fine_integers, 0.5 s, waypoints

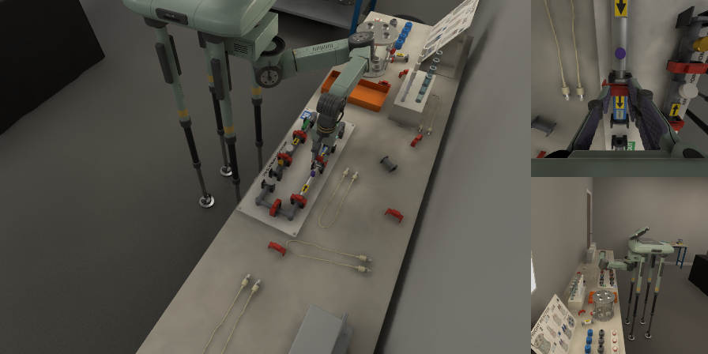R 536 -203 103, 0 0 -100, -100 6 0, 27. Base. Camera 689 -1024 1080, -25 53 -81, 91 41 -1
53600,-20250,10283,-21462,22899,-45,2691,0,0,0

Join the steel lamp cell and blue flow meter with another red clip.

53484,-20302,9857,-21422,23051,1,0,0,-3,0
